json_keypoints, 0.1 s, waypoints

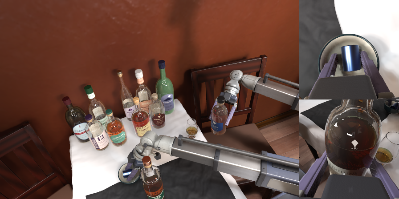R 548 271 117, -46 72 -52, 85 53 0, 71. L 529 767 38, 8 53 -84, 99 -16 0, 45. Camera 11 748 922, 71 -20 -67, -38 -92 -13
{"right": {"points": [602.7, 184.3, 178.8, 509.2, 246.9, 117.1, 586.2, 295.4, 116.7]}, "left": {"points": [519.3, 703.4, 139.6, 561.3, 761.8, 38.2, 497.5, 772.4, 38.5]}}

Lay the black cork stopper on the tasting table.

{"right": {"points": [601.4, 183.9, 180.5, 512.8, 248.7, 117.4, 581.4, 292.0, 117.6]}, "left": {"points": [518.0, 694.8, 148.5, 561.3, 761.8, 53.2, 497.5, 772.3, 53.6]}}
